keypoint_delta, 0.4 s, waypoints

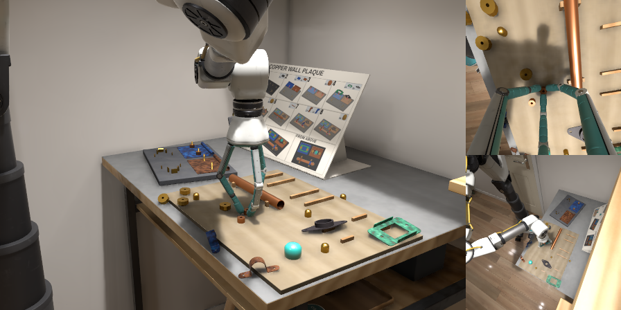R 29 384 864, 0 100 0, 99 0 -15, 13, tips 0 -12 200, 11 6 200, -11 7 200. Base. Camera 406, 0 29 96, 100 1 0

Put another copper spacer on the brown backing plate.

R501494500512500498487500502t500508497i489493495m509494495 B500500500
